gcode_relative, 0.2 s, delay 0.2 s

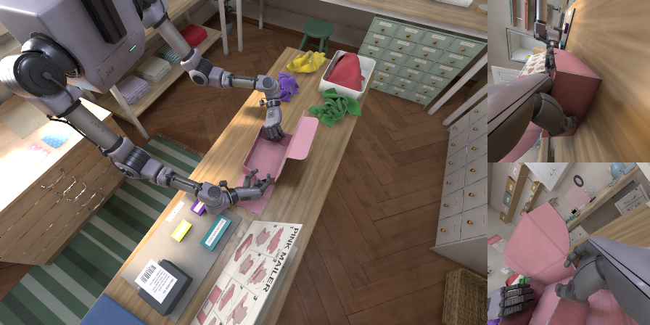R 594 -68 864, 12 98 -16, 99 -12 -1, 22, tips 19 22 124, 23 73 125, 5 44 73, -11 40 65, -27 38 58. L 602 165 829, 59 -21 -78, 16 98 -15, 16, tips 15 -34 123, 22 -66 125, 5 -64 125, -12 -62 122, -31 -61 109. Base. Camera 680 -464 1669, -19 46 -87, 94 35 -2

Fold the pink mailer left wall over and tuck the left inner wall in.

T1 G91 G1 X0.0 Y0.0 Z0.0 A0.0 B0.0 C0.0 S28.5
T2 G91 G1 X-0.3 Y0.3 Z0.0 A-1.5 B0.0 C0.0 S0.0
T2 M100 (index) 0.4 -1.1 0.3
T2 M100 (little) -0.1 1.6 -0.9
